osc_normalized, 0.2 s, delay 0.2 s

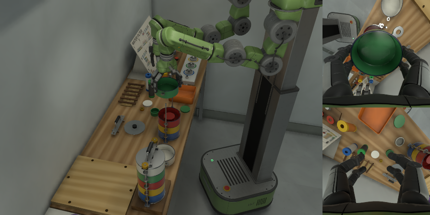R 511 -197 250, 0 0 -100, -12 99 0, 53, tips 18 -34 147, 18 35 147, -18 35 146, -18 -34 147. L 545 77 318, 0 0 -100, 100 8 0, 106, tips 19 62 147, 18 -60 147, -18 -59 147, -18 61 147. Base. Camera 904 1300 1224, -20 -75 -63, -96 27 -1

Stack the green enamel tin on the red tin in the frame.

[-0.003, 0.000, 0.002, 0.000, 0.000, 0.000, 0.16, 0.000, 0.000, 0.000, 0.000, 0.000, 0.000, 0.000, 0.000, 0.000, 0.000, 0.000, 0.000, 0.000, 0.000, 0.000, 0.000, 0.000, 0.000, -0.44, 0.000, 0.000, 0.000, 0.000, 0.000, 0.000, 0.000, 0.000, 0.000, 0.000, 0.000, 0.000, 0.000, 0.000, 0.000]
